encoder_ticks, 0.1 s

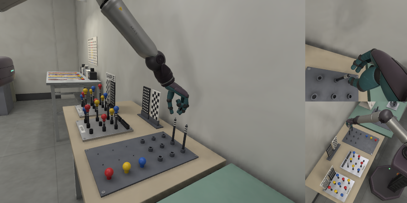R joints -4 62 -8 74 -4 9 17, 732 -14 990, 0 1 -100, 98 -19 0, 18, tips 15 30 124, 24 64 126, 7 64 126, -10 40 66, -21 39 59. Torso joints 864. Base. Camera 369 -553 1208, 40 87 -27, 91 -40 8
2005,2750,1959,2886,1999,2146,2244,18,15,30,124,24,64,126,7,64,126,-10,40,66,-21,39,59,864,0,0,2048

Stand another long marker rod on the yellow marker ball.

2005,2757,1956,2883,1999,2140,2246,19,15,30,124,24,63,126,7,64,126,-10,40,66,-21,39,59,864,0,0,2048
